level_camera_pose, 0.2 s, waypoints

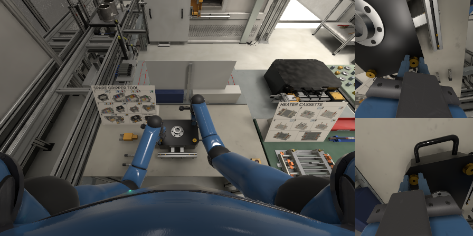R 109 800 470, 0 100 0, -2 0 -100, 25. L -110 800 333, 0 100 0, -50 0 -86, 25. Base. Head 0 58. Camera 906, 0 85 53, 100 0 0
R527700367500600500498500400025 L473700333500600500450500414025 B500500500 E500500

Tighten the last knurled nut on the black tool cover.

R527700367500600500453500412012 L472700333500600500416500446012
